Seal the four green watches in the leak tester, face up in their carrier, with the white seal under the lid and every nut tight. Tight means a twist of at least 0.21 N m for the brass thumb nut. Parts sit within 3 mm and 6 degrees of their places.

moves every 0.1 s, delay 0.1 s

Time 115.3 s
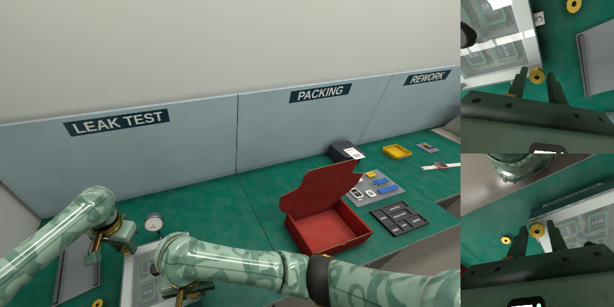C539 R477649292499600500404500473036e547610289 L422648319500600500400500502036e395590252

R500500500500445499500 L500500500499443500500
R500500500500445500500e502495508 L501499500500442500500
R501500500500444500500 L501499500500442500500
R501499500501444499500 L500499499500442500500
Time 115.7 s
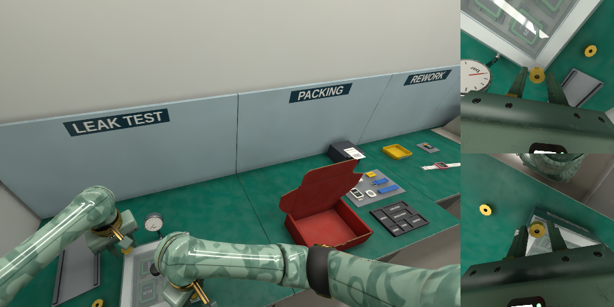C539 R477649292499600500453499412036e548608293 L422648319500600500431500427036e395590252

R500499500501445499500e500496507 L500500499499444500500
R500500500500445499500 L500500500499453500500
R500500499500445499500 L500500500500465500479
R500500499500445499500e501496505 L500499500500484500500
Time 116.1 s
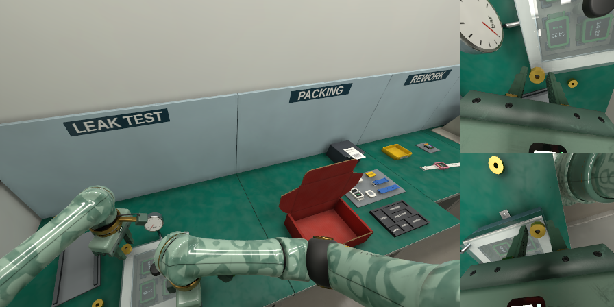C539 R477649292499600500530500405036e548606296 L422648319501600499498499400035e396590252

R500500500501444500500 L500499500500503500500
R500500499500444500500 L500499500501527500500e502502499
R501499500501445499500 L500500500501546500500
R501499500501445499500e500497505 L500500499501555500500
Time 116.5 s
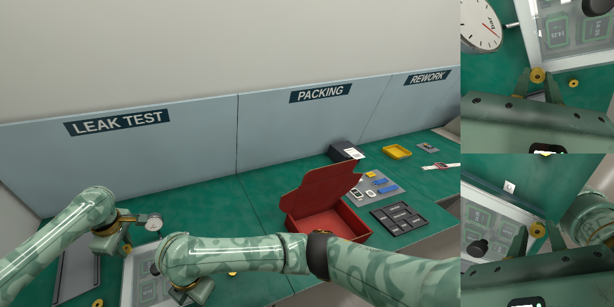C539 R477649292499600499590501456036e548604298 L422648319501600500481500402026e396591252

R500500500500445499500 L500500499501556500500
R500500500500444499500 L500500499501557500500
R500499500501445500500e501497503 L500500499501557500500
R500499499500445500500 L500500499501557500500
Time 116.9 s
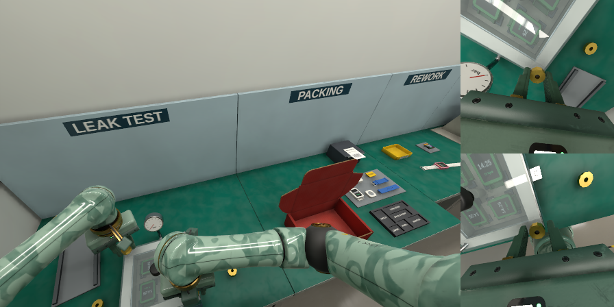C539 R477649292500600500594500534036e548602301 L422648319500600500415500447026e396590252

R500500499500445499500 L500500499500556500500
R500500500501444499500e500497504 L499500499500557500500
R500500499501446500500 L499500499500557500500
R500499499500455500500 L499500499500557500500
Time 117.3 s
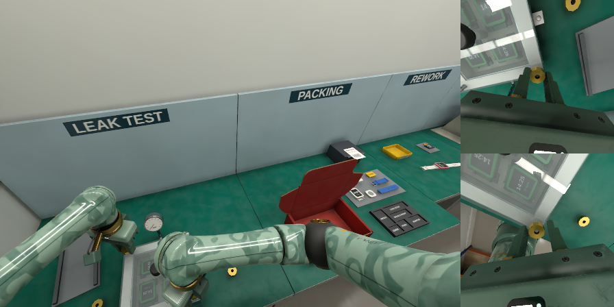C539 R477649292499600500541500591036e548601302 L422648319500600500403500526026e395590252

R500499500500466500479 L499500499500556500500
R500500500500485500500 L499500499500556500500
R500500500500504500500e500502497 L499500499500557499500
R500500500500527500500e500504495 L498500499500557499500
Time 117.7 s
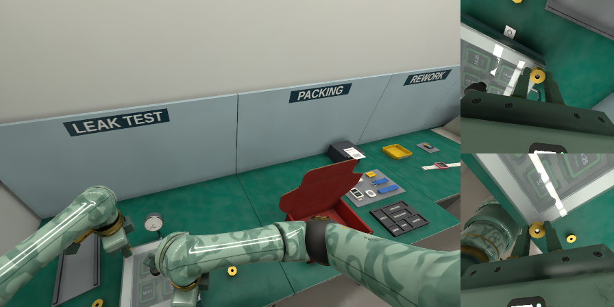C539 R477649292499600500505501600026e548600304 L422648319500600500452500588026e395589253

R500500500500545500500 L498500499500557500500
R500500500500554500500 L498500499501556500500
R500500500500552501500 L498500499501553500500
R500500500500533501500 L498500500500534500500
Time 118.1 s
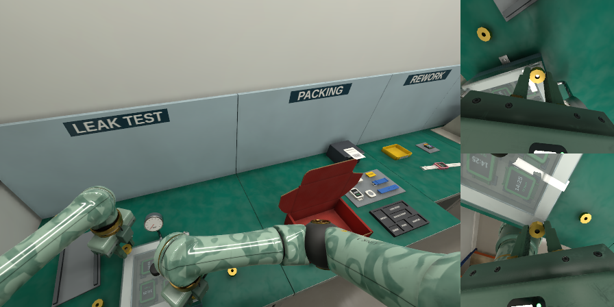C539 R477649292499600500563500578026e548601302 L422648319501600500531500595026e394589252

hold
L498499500501502501500
hold
hold
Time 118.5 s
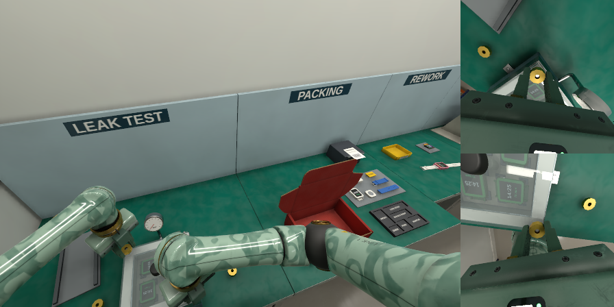C539 R477649292499600500577500564026e548601302 L422648319500600500551500586026e394588253

R500500500499523501500e501504496 L498500500500522500500
R500500500499545501500 L498500500501545500500
R500500500499555501500 L498500500501556500500
R500500500500555501500e501505494 L498500500501556500500
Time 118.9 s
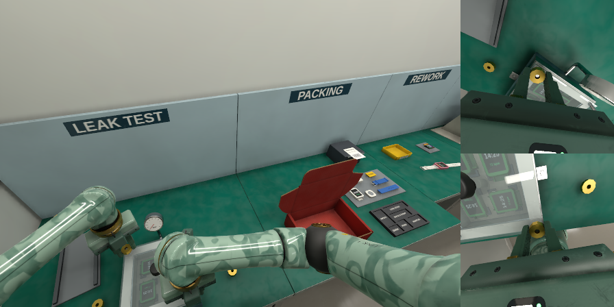C539 R477649292499600500596501528026e548602301 L422648319500600500581500558026e394588253

R500500500500555501500 L499500500501556500500
R500500500500556501500 L499500500501557500500
R500500500500556502500e501505493 L499500500501557500500
R500500500500555502500 L499500500501555499500
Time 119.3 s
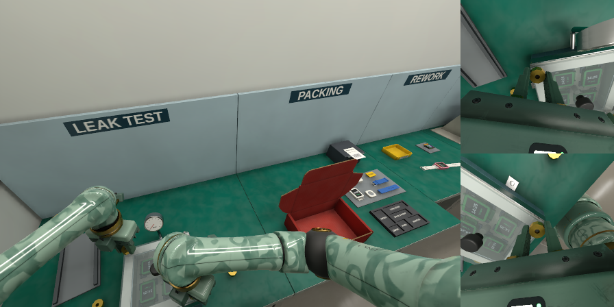C539 R477649292500600500587500450026e548604299 L422648319500600499598500481026e394588253

R500500500500555501500 L499500500501546499500
R500500500500555501500e500505493 L499500500500534500510
R500499500500556501500 L500500500500516500500
R500499500500555501500 L500499500500496500500
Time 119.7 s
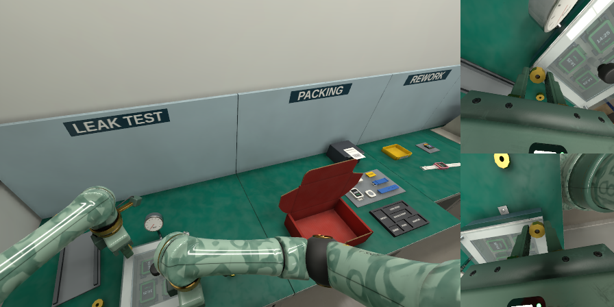C539 R477649292500600500525500403026e548606296 L422648319500600499570500429036e394588253

R500499500500555501500e500506491 L501499500500472500500e502504498
R500499500500555502500 L501499500500454500500
R500499500500556502500 L501500499500444500500
R500499500500556501500 L500499500500442500500
